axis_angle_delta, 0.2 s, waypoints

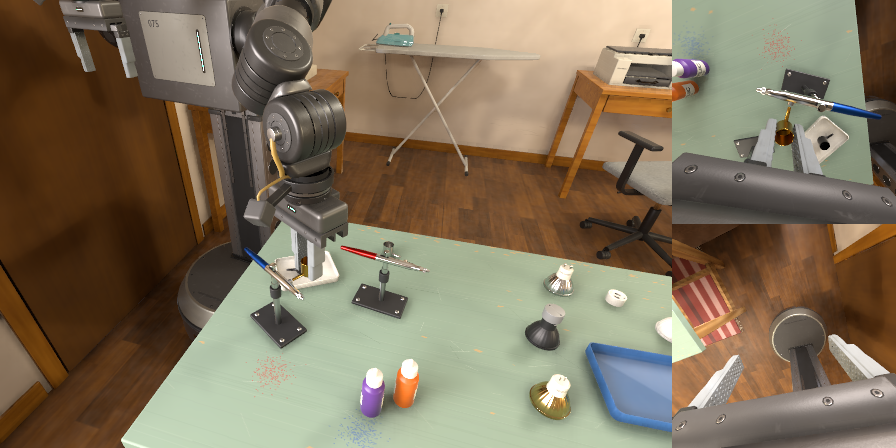R 383 49 1126, 0 0 -100, 0 -100 0, 110. L 584 607 941, 0 0 -100, -41 -91 0, 21. Camera 955 801 1292, -77 -32 -55, -39 92 2

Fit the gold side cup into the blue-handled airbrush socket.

right position: 0.0 0.0 0.0
left position: 0.1 0.0 0.0; gripper: 0.0
